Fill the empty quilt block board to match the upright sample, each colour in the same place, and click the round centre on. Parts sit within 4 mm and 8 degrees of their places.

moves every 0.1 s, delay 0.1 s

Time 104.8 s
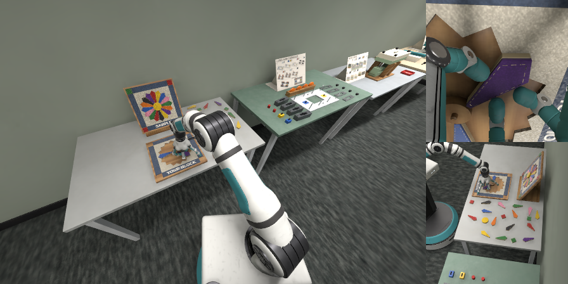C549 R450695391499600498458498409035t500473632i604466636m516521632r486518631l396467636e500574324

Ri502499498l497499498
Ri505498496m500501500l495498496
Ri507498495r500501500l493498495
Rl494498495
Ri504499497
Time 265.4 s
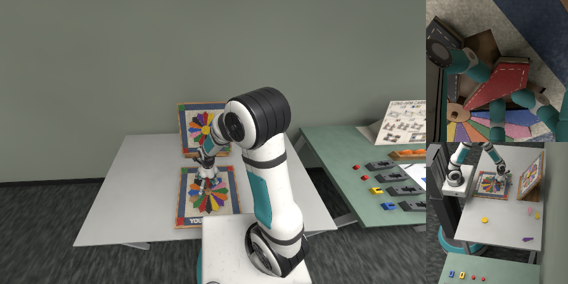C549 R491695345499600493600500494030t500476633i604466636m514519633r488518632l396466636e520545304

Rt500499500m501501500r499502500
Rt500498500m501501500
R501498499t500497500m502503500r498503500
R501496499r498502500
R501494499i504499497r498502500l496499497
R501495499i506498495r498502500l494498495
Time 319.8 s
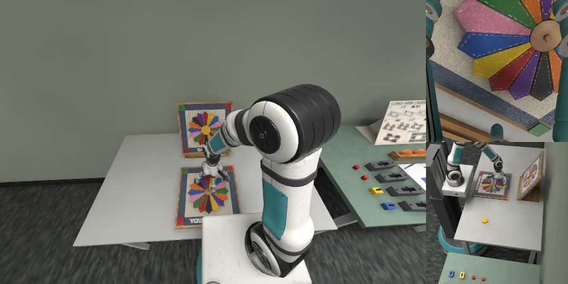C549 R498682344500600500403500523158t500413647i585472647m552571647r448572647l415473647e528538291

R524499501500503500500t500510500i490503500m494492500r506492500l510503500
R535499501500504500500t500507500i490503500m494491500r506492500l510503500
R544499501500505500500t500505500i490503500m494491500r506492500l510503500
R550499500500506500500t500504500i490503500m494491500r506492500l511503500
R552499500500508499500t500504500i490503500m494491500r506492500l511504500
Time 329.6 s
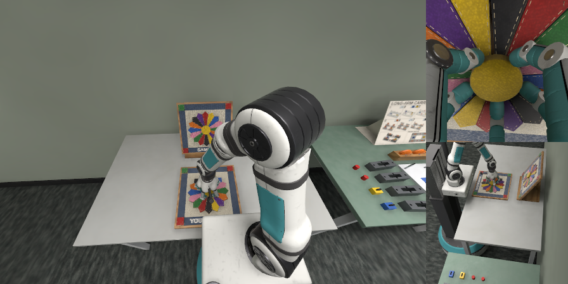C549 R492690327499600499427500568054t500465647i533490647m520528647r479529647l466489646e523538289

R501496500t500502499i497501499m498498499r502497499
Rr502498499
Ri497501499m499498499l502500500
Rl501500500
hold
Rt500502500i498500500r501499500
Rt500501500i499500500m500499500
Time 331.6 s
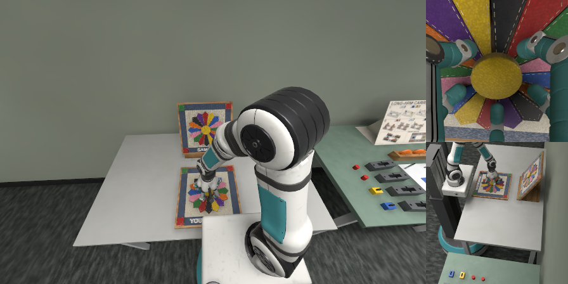C549 R492689327499600499427500568075t500455647i543486647m527537647r473537647l457486647e524538288

R507489503500502500500
R513487508500505500500
R523486517500509500500
R534486524500512500500
R543484531500515499500
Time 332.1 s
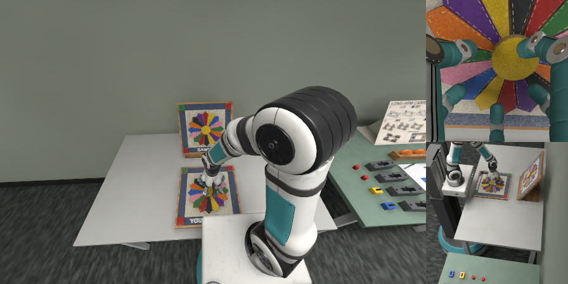C549 R499683333499600499433500575075t500455647i543486647m527537647r473537647l457486647e529536286

R548481535500517499500
R550478537500518499500
R550477537501519499500
R550477537501519499500
R550477536500518498500
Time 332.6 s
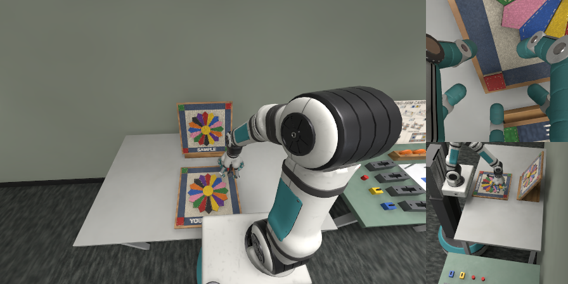C549 R526671353498600499464500593075t500454647i543486647m527537647r473537647l457486647e540534285

R546478533500516498500
R539481528501514499500
R528487520501510499500
R518492512500506499500
R509496506500503499500
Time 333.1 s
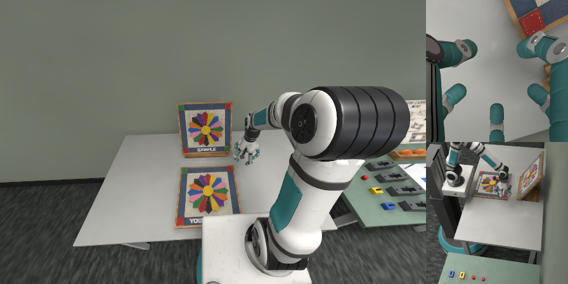C549 R543664366499600499484500599075t500454647i543486647m527537647r473537647l457486647e544535288

R503498501
hold
R500499499
hold
hold
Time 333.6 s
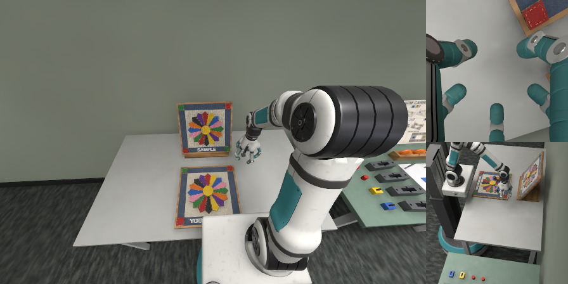C549 R544663367500600499486501599075t500454647i543486647m527537647r473537647l457486647e544535289

hold
hold
hold
hold
hold
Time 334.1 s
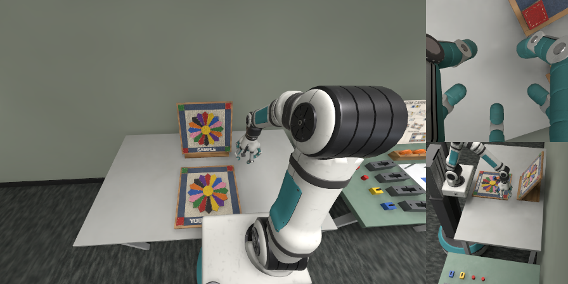C549 R544663367500600499486501599075t500454647i543486647m527537647r473537647l457486647e544535289

done
